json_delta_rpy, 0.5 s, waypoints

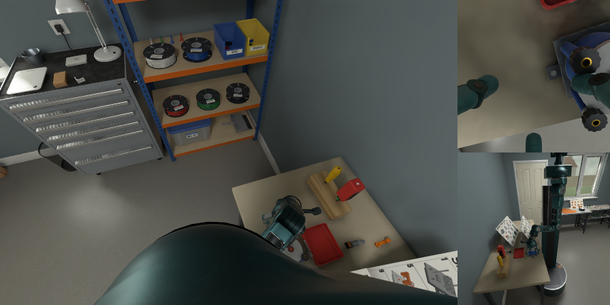R 263 -252 96, 0 0 -100, -72 69 0, 81, tips 0 -48 152, 44 25 153, -41 24 153. Base. Camera 97 -14 861, 55 -13 -82, -23 -97 0

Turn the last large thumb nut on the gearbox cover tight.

{"arm": {"position": {"x": -1.6, "y": -43.3, "z": -0.1}, "rotation": {"roll": 0.1, "pitch": -0.1, "yaw": 0.1}, "grip": 0.54, "thumb": {"thumb_x": 0.0, "thumb_y": -0.2, "thumb_z": 0.0}, "index": {"index_x": -3.0, "index_y": -1.4, "index_z": -0.8}, "middle": {"middle_x": -0.4, "middle_y": 0.0, "middle_z": 0.0}}}
